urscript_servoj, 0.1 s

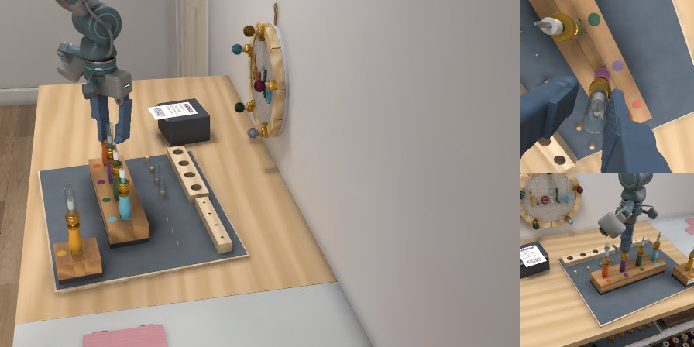R joints -34 32 111 0 36 -26, 451 284 168, 0 0 -100, -86 50 0, 28. Torso joints 249. Base. Camera 625 -1000 822, 11 86 -51, 99 -10 4
servoj([-0.5944, 0.5648, 1.9429, -0.0022, 0.6316, -0.4469])
rq_move(174)
set_torso([0.249])
set_base([0.000, 0.000, 0.0000])

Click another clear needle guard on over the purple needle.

servoj([-0.5966, 0.5460, 1.9422, -0.0023, 0.6506, -0.4446])
